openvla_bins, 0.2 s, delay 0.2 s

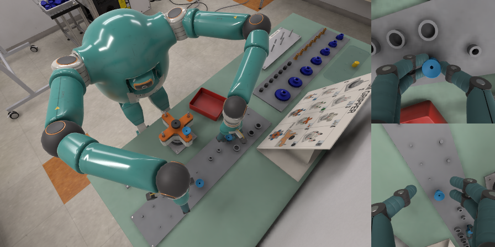R -17 219 598, 4 44 90, -35 -83 42, 51, tips 0 -35 145, 12 33 146, -12 34 147. L 181 60 791, 11 48 87, -89 43 -12, 14, tips 0 16 144, 12 -14 146, -12 -16 146. Base. Camera 756, -5 -50 -87

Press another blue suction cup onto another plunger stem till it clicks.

128 128 128 128 128 128 104 128 128 128 128 128 128 128 128 128 126 121 118 130 126 129 1 128 128 128 128 128 128 128 128 128 128 128 128
